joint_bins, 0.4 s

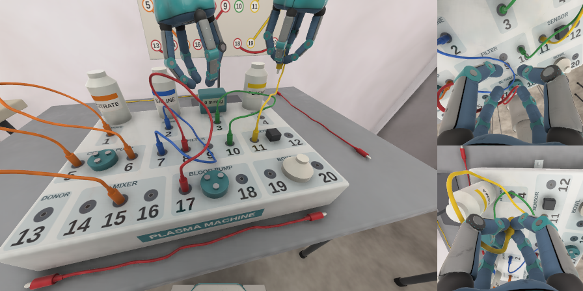R joints 113 43 -112 94 -72 56 98, 513 -132 991, 18 2 -98, -83 54 -14, 6, tips 0 -10 119, 10 0 120, 0 9 119, -9 0 119. L joints 105 36 -97 96 -67 60 17, 432 29 975, -4 -19 -98, 57 -81 13, 30, tips 0 22 123, 22 0 123, 0 -22 123, -22 0 123. Torso joints 451. Base. Head 0 41. Camera 161 0 1052, 75 0 -66, 0 -100 0

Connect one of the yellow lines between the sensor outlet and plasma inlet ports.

98 101 123 93 120 118 120 0 128 128 128 128 128 128 128 128 128 128 128 128 128 128 128 128 128 128 128 61 128 128 128 128 128 128 128 128 128 128 128 128 128 128 128 128 128 128
